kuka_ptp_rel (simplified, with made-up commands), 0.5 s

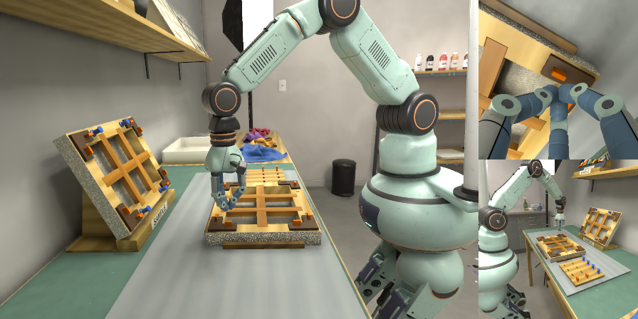R joints -22 32 92 -4 50 25, 488 205 116, 0 -1 -100, 100 -1 0, 0, tips 0 -7 147, 7 4 147, -5 4 147. Torso joints 288. Base. Camera 418 848 398, 5 -97 -26, -100 -5 -4

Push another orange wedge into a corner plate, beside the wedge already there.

PTP_REL {A1 8.68, A2 -7.39, A3 9.44, A4 1.34, A5 -2.59, A6 5.50}
GRIP(23.7)
SET_thumb({thumb_x 0.0, thumb_y -16.8, thumb_z 2.3})
SET_index({index_x 17.3, index_y 9.9, index_z 5.2})
SET_middle({middle_x -17.9, middle_y 10.1, middle_z 5.1})
